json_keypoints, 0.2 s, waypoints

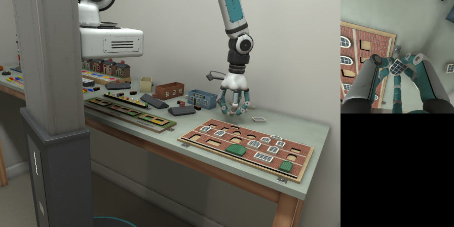R 501 -219 907, 0 1 -100, 91 -42 0, 37, tips 0 -24 147, 27 -8 147, 15 22 147, -17 24 147, -27 -9 147. Base. Camera -316 -819 1244, 61 71 -35, 77 -63 6
{"arm": {"points": [500.2, -220.2, 1026.6, 474.6, -207.4, 906.5, 526.7, -231.3, 906.6], "thumb": [0.0, -24.2, 147.3], "index": [26.6, -7.9, 147.2], "middle": [15.3, 21.9, 146.6], "ring": [-16.8, 23.7, 147.0], "little": [-27.0, -8.5, 146.7]}, "base": [0.0, 0.0, 0.000]}

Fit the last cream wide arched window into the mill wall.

{"arm": {"points": [465.8, -257.0, 1028.7, 445.1, -251.8, 908.7, 486.4, -262.8, 908.7], "thumb": [0.0, -18.8, 145.4], "index": [20.2, -6.9, 145.1], "middle": [13.2, 17.8, 145.0], "ring": [-13.8, 18.6, 145.0], "little": [-22.0, -7.5, 145.3]}, "base": [0.0, -0.1, 0.000]}
